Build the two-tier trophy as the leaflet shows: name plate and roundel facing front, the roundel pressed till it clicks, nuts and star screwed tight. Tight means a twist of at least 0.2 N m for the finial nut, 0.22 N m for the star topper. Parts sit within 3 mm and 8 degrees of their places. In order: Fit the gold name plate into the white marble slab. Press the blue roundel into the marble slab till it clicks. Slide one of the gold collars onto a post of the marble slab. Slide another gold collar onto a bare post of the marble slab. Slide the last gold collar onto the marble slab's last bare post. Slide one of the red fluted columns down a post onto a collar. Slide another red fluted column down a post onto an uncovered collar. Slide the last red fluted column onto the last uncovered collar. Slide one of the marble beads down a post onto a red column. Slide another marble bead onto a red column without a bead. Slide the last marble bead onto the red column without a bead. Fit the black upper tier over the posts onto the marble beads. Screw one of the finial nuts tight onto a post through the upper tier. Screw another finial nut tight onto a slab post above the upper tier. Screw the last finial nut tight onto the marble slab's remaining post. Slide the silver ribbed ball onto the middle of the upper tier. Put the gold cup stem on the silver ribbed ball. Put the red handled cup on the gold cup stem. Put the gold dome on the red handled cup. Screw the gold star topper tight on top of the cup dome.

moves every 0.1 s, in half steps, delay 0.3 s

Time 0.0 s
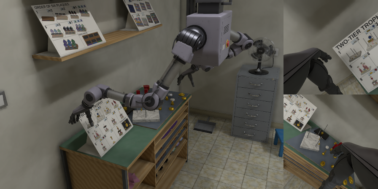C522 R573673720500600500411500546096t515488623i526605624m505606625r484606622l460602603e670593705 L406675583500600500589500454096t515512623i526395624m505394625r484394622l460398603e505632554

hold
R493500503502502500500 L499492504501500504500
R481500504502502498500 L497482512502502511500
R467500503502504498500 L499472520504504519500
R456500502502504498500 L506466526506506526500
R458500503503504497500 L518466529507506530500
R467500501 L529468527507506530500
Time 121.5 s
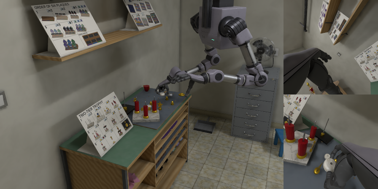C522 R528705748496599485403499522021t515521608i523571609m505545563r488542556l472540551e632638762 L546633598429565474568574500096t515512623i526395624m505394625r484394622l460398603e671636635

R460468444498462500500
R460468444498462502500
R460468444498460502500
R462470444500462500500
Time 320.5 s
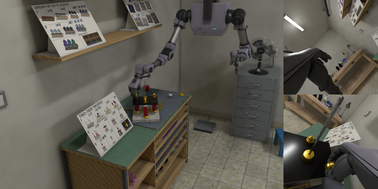C522 R478695722501600501438501421019t515531623i522565625m505565625r489540563l473538558e546634800 L651633684469565431547573548096t515512623i526395624m505394625r484394622l460398603e712636799

R498500500502526502500m500501500
R498500500502442500500t500500499i500501500m500501500
R499500504502400500500i500501500
R500498502500390500500t500501500
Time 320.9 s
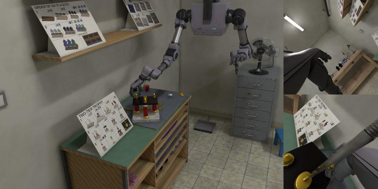C522 R477695722501600499401501488022t514529624i522565625m505566625r489540563l473538558e552632789 L651633684469565431547574548096t515512623i526395624m505394625r484394622l460398603e712636799

R500500500498392500500t500502500
R500500500498392500500t500498501i500502501r500500503l500499502
R500500500500390500500i500498501
R500500502500388498500i500497500
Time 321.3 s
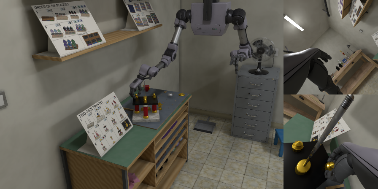C522 R478695722501600501430501429024t515528624i522567625m505566625r489540563l473538558e546634800 L651633684469565431547573548096t515512623i526395624m505394625r484394622l460398603e712636799

R502500502498432498500t500499500i500495500
R502500502498518498500t500509498i500497499m500496499r500500499
R506504501500582498500t502524493i499490497m500490496r500500497l500500498
R502502498500606498500t504534486i499484494m500485493l500500497
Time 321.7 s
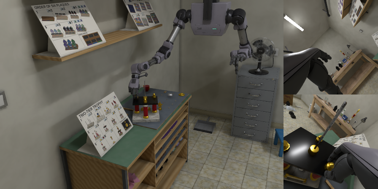C522 R477695722499600501497501400025t515526625i522565625m505566625r489540566l473537560e534626798 L651633684469565431547574548096t515512623i526395624m505394625r484394622l460398603e712636799

R500500498498608500500t505534485i498481493m500483492r500500497
R498500498500608502500t506532486i499482493m500484493r500500497l500500497
R498500498500608502500t504525491i499486496m500487495r500500498
R497500497502610502500t501508498i500495499m500496499r500500501l500500501
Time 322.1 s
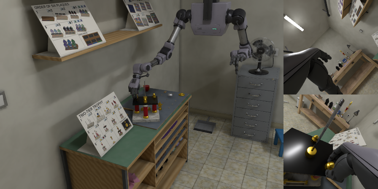C522 R477695723501600501454502411019t514530624i522565625m505564624r489540564l473537558e542632801 L651633684469565431547573548096t515512623i526395624m505394625r484394622l460398603e712636799

R498500498502600502500t500500499i500501500m500501500
R498500498502526502500t500500499
R500500500502444500500t501500500i500502500m500501500
R499500504502398500500i500501500
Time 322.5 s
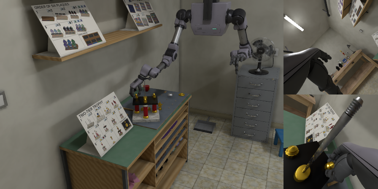C522 R477695722501600499405501468019t514530624i522564625m505564624r489540562l473537556e552633792 L651633684469565431547573548096t515512623i526395624m505394625r484394622l460398603e712636799

R500500502500390500500t500501500
R502500500498392500500
R502500500498392498500t501500500i500501500m500501500r500500503l500500502
R500500500500394498500t501499500i500497500
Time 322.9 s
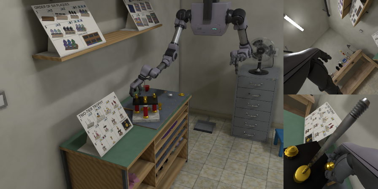C522 R477695722501600501413501451024t514528624i522567625m505566625r489540563l473537557e551634795 L651633684469565431547573548096t515512623i526395624m505394625r484394622l460398603e712636799

R500500500500390498500t501507499m500497499r500500502
R502500502498412498500t502522493i499490497m500490496r500500498l500501498
R502500502498452498500t504535486i499485495m500484494r500500497l500500497
Rt503536484i499483494m500484493r500500497
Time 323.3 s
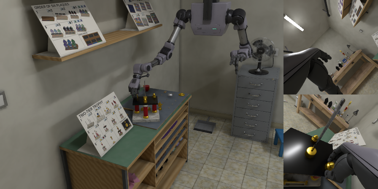C522 R477695722500600501471501404024t515527624i522566625m505566625r489540565l473537559e540631801 L651633684469565431547574548096t515512623i526395624m505394625r484394622l460398603e712636799

Ri499482493m500483492r500500497l500500498
Rm500483493r500500497l500500498
Rt504532486i499483494r500500497l500500498
R500498498t504530487i499485495m500485494r500500497l500500498
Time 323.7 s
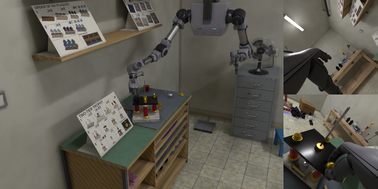C522 R477695723500600501511501401018t515531624i522564625m505564624r489540563l473537556e532623796 L651633684469565431547573548096t515512623i526395624m505394625r484394622l460398603e712636799

R501498496t503528488i499486495m500486494r500501497l500501498
Rt503526490i499487496m500487495l500501498
Rt503525491i499488496m500488495r500501498l500501498
Rt503524491r500501499
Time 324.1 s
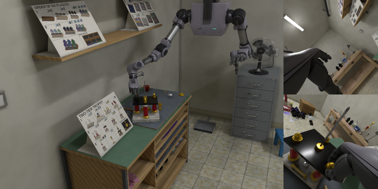C522 R478695723500600501511501401019t515531624i522564625m505564624r489540559l473537554e531623795 L651633684469565431547573548096t515512623i526395624m505394625r484394622l460398603e712636799

Rt502523492i499489497m500489496r500501499l500501499
R500498498500508500500t502522492i499490497r500501499
R501498496500544500500r500501499l500501499
R501500496500584500500t502521493m500490496l500501499
R501498496498606500500
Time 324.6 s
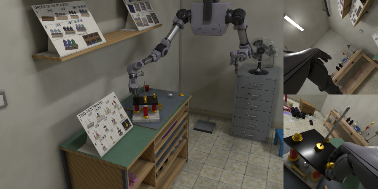C522 R478695723500600501511501401019t515530624i522564625m505564624r488542557l473539552e531623795 L651633684469565431547573548096t515512623i526395624m505394625r484394622l460398603e712636799

R499498496498610502500
R498498498500606502500
R498498498502608502500t504522492m500489496
R497498497502610502500t502511497i500495499m500494498
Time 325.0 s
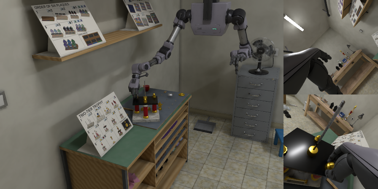C522 R478695722501600501463502407019t514530624i522564625m505564625r488543556l472540551e541631801 L651633684469565431547573549096t515512623i526395624m505394625r484394622l460398603e712636799

R497498497502616502500t500499500i500499500m500499500
R498498498502566502500i500501500m500501500
R500498498502478502500
R502500502500414500500t500500499i500502500m500501500
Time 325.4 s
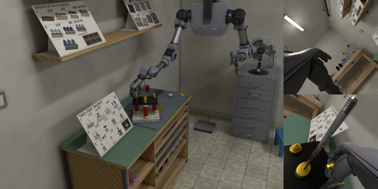C522 R477695722502600500409502459019t515530624i522564625m505564625r488543556l472540551e551634794 L651633684469565431547573548096t515512623i526395624m505394625r484394622l460398603e712636799

R501500504500392500500i500502500
R500500502500392502500t500499500m500501500
R500500500498392500500m500501499
R500498502498390500500t501500501i500499500m500498500r500497510l501497509
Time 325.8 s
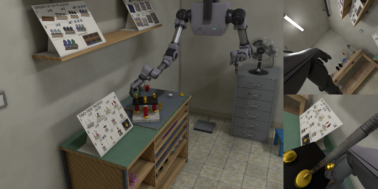C522 R478695722501600500413501451024t514527624i522566625m505566625r488543556l472540550e550634796 L651633684469565431547573548096t515512623i526395624m505394625r484394622l460398603e712636799

R499498504500388498500t501504500i500497500m500496500
R500498502498402498500t501499500
R500498500498476498500i500496500m500501500
R500500500498558500500t501514497i500495499m500495498r500501500l500501499
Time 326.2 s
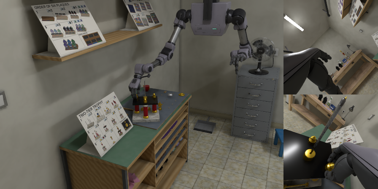C522 R478695722500600501471501404025t515526624i522566625m505566625r489540561l473538555e538629800 L651633684469565431547574548096t515512623i526395624m505394625r484394622l460398603e712636799

R506504501498600498500t502530490i499490496m500489495r500500497l500500498
R502502498498608500500t504539483i499483493m500483492l500500497
R499500496500608500500t505534485r500500497
R499500496500608502500t506532486r500500497l500500498
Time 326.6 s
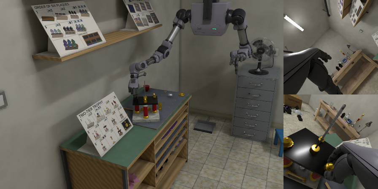C522 R477695722500600501473501404021t515528624i522564625m505564625r489540565l473538559e541631801 L651633684469565431547573548096t515512623i526395624m505394625r484394622l460398603e712636799

R498500498502612502500t503517495i499491498m500491497r500500499
R498500498502614502500t501500500i500501500m500500501r500500501l500500501
Rt500499500m500501500r500500502
R500500498500480502500i500501500
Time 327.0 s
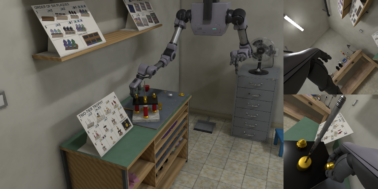C522 R477695722502600500419501441019t513530624i522563625m505563624r489540562l473537556e549634797 L651633684469565431547573548096t515512623i526395624m505394625r484394622l460398603e712636799

R502502500500414500500t501501499i500501500m500501499
R502502502502392500500
R500498500500390500500
R500498500500390500500m500499500
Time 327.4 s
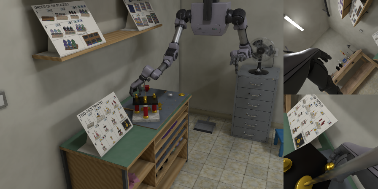C522 R477695722501600499405501469023t514527624i522565625m505566625r489540563l473537557e552634793 L651633684469565431547574548096t515512623i526395624m505394625r484394622l460398603e712636799

R499498504498394500500t501498501m500501501r500500503l500500503
R498498502498390498500i500497501
R498498502498404498500
R498498500498474498500i500499500
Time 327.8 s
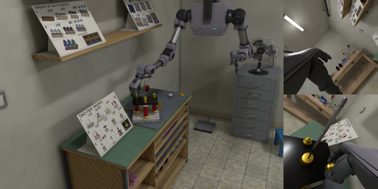C522 R478695722500600501445501416024t514527624i522566625m505566625r489540563l473537557e545633800 L651633684469565431547573548096t515512623i526395624m505394625r484394622l460398603e712636799

R502500500500558498500t501516496i500495497m500492497r500500499l500501499
R506504501500600498500t503530490i499488495m500486494r500500497l500500497
R502502498498608500500t504538484i499482493m500482492
R498500498500606500500t506535485i498481493r500500497l500500497
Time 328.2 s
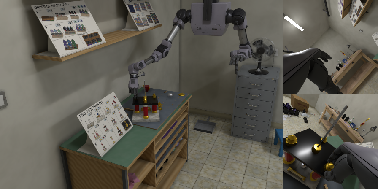C522 R477694722499600500497500400026t515525625i522564626m505567626r489540566l473537560e534626798 L650633683469565431547574548096t515512623i526395624m505394625r484394622l460398603e712636799

R499500496500606502500r500500497l500500498
R498500498502610502500t503518494i499490497m500492497r500500499l500500499
R498500498502616502500t501500500i500501500m500501500r500500502l500500501
R498500498502570502500t500499500r500500502
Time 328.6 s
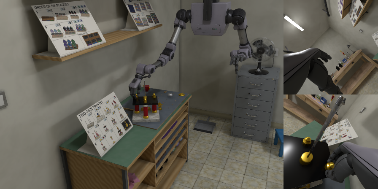C522 R477695722502600500425501434019t513530624i522563624m505563624r489540562l473538556e549634797 L651633684469565431547573548096t515512623i526395624m505394625r484394622l460398603e712636799

R500500498500478502500i500501500m500501500
R502500500500414500500i500501500l500500501
R501500504502394500500
R500498502500392500500
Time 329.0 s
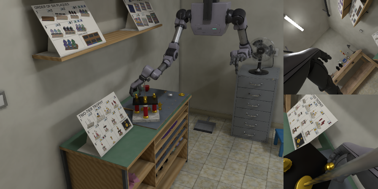C522 R477695722501600500401501485023t513527624i522564625m505565624r489540563l473538557e552632790 L651633684469565431547574548096t515512623i526395624m505394625r484394622l460398603e712636799

R500500500498394500500
R500498502498392500500t501500500m500501500r500500503l500500502
R500498502500390498500i500497501m500501501
R498498502500404498500
